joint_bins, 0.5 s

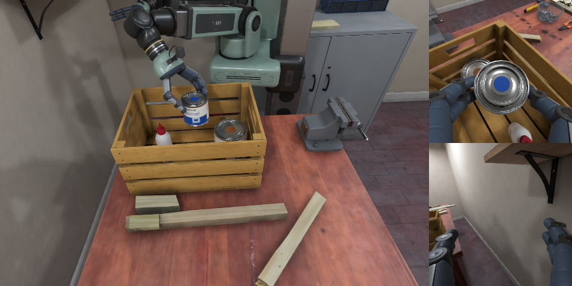R joints 0 87 11 87 -66 1, 580 49 293, 41 91 -7, 91 -41 -5, 126, tips 0 -75 146, 12 74 147, -12 74 147. L joints 58 103 24 137 103 -5, 135 611 249, -60 30 -74, 45 89 0, 69, tips 0 45 145, 12 -42 147, -12 -40 147. Torso joints 621. Camera -39 1195 649, 14 -71 -69, -99 -16 -4

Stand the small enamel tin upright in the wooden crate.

128 128 128 128 128 128 255 128 128 128 128 128 128 128 128 128 125 88 117 132 100 157 109 128 128 128 128 128 128 128 128 128 128
